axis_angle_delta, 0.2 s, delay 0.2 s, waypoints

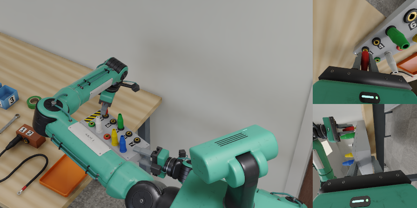R 417 474 22, 2 100 -1, 0 -1 -100, 40. L 525 669 79, -7 25 -97, -97 -25 1, 21. Camera -701 -144 1438, 66 32 -68, 43 -90 0

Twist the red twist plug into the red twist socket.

right position: 0.0 0.0 0.2; rotation: 0.92 -0.33 0.19 0.6; gripper: 3.0
left position: -2.7 -1.3 5.0; rotation: 0.20 -0.98 -0.04 0.1; gripper: 0.0
